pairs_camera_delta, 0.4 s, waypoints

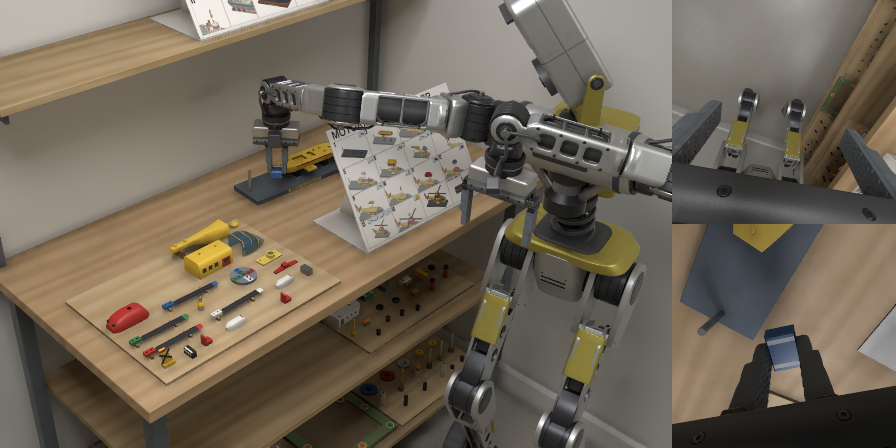R -146 -141 2252, -2 84 54, 100 5 -5, 25. L 288 7 1632, -2 84 54, -82 -32 47, 110. Base. Camera 1200, 2 -84 -54

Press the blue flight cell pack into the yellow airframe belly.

R: position x=+35 y=-57 z=+87 rotation rx=-0.3 ry=+28.5 rz=+18.0 grip=-24 | base forward=+0 left=+0 turn_left=+0.0
